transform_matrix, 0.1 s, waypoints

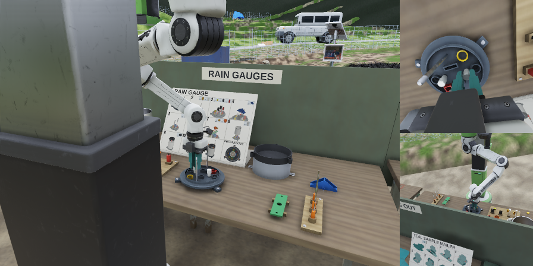R 596 117 51, 0 0 -100, 20 98 0, 17. Base. Camera -340 -272 548, 88 35 -33, 36 -93 0
matrix: -0.980 0.197 -0.004 0.596 0.197 0.980 -0.004 0.117 0.003 -0.004 -1.000 0.051; gripper: 0.017
base: 0.000 0.000 0.000

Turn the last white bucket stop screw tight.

matrix: -0.981 0.195 -0.003 0.596 0.195 0.981 -0.003 0.116 0.002 -0.004 -1.000 0.052; gripper: 0.024
